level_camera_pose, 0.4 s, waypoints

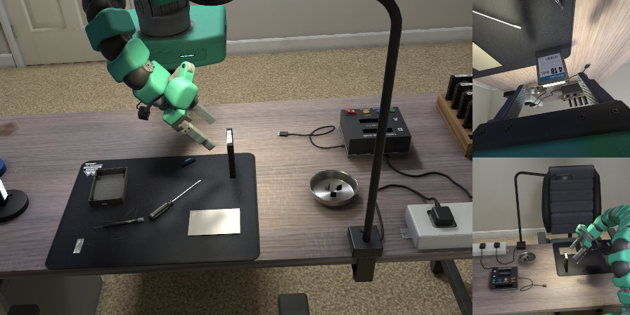R -104 680 966, 64 77 2, -3 -1 100, 92. Camera 804, -4 62 78, 100 6 0
R474670491564577502497499600092

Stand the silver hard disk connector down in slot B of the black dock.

R483680492564577503496499600092
